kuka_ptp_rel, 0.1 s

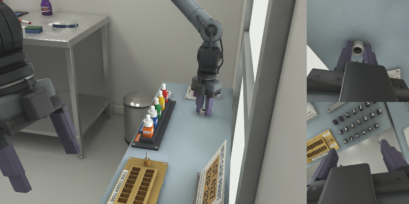R joints -19 -4 4 127 9 -87 -14, 379 -274 271, 34 0 -94, 0 -100 0, 94. L joints 21 44 -51 54 -48 -22 -30, 372 454 16, 0 -1 -100, -97 25 0, 27. Torso joints 758. Base. Camera 713 -544 586, -43 78 -46, 87 49 1

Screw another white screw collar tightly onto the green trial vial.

L: PTP_REL {A1 -0.33, A2 0.58, A3 0.54, A4 1.20, A5 -0.52, A6 -0.44, A7 1.22}
L: GRIP(15.1)
